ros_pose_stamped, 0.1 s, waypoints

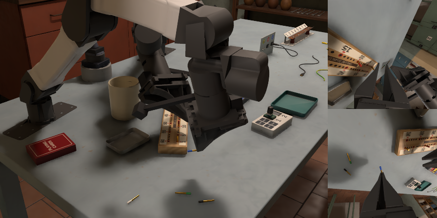R 505 -303 61, 8 34 -94, -57 79 24, 2. L 437 -202 64, 63 -45 -64, 65 -16 74, 17. Camera 720 -833 441, -43 77 -46, 87 49 0
right_pose: {position: {x: 0.5046, y: -0.3035, z: 0.0612}, orientation: {x: -0.286, y: 0.941, z: 0.155, w: 0.091}}
right_gripper: {position: 0.0017}
left_pose: {position: {x: 0.4367, y: -0.2022, z: 0.0639}, orientation: {x: 0.746, y: 0.513, z: 0.144, w: 0.400}}
left_gripper: {position: 0.0167}

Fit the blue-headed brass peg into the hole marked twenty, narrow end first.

right_pose: {position: {x: 0.5017, y: -0.2815, z: 0.0657}, orientation: {x: -0.253, y: 0.948, z: 0.172, w: 0.086}}
right_gripper: {position: 0.0000}
left_pose: {position: {x: 0.4364, y: -0.2031, z: 0.0671}, orientation: {x: 0.762, y: 0.476, z: 0.177, w: 0.403}}
left_gripper: {position: 0.0161}
